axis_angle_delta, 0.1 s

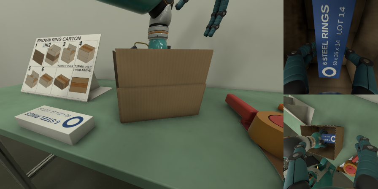R 547 -242 285, 19 44 -88, 14 -90 -42, 126, tips 0 -75 146, 12 74 147, -12 74 146. L 511 -104 72, -1 1 -100, 100 8 -1, 57, tips 0 37 145, 12 -37 147, -12 -37 146. Base. Head -8 22. Camera 198 -13 175, 92 -13 -38, -14 -99 0

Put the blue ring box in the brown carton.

right position: -0.1 0.0 0.1; gripper: 12.6; thumb: 0.0 0.0 0.0; index: 0.0 0.0 -0.1; middle: 0.0 0.0 0.0
left position: -0.1 0.0 -2.6; rotation: -0.63 -0.71 -0.32 0.2; gripper: 4.2; thumb: 0.0 -3.5 -1.2; index: 0.0 3.1 -0.9; middle: 0.0 3.1 -0.8
base: 0.0 0.0 0.0
